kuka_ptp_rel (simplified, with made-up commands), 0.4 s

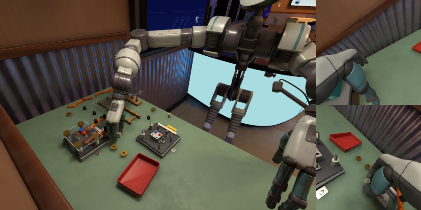R joints 102 65 -95 95 69 -41 25, 779 -386 30, 0 0 -100, 97 26 0, 14, tips 22 34 153, 23 83 155, 9 54 93. L joints 84 40 -42 102 46 -93 39, 811 219 241, 1 -1 -100, -100 0 -1, 119, tips 21 14 152, 30 -130 154, 6 -130 154. Torso joints 482. Base. Camera 1167 80 600, -70 -43 -56, -55 84 4

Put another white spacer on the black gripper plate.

R: GRIP(1.5)
R: SET_thumb({thumb_x -0.1, thumb_y 6.9, thumb_z 0.0})
R: SET_index({index_x 1.2, index_y -9.6, index_z 0.1})
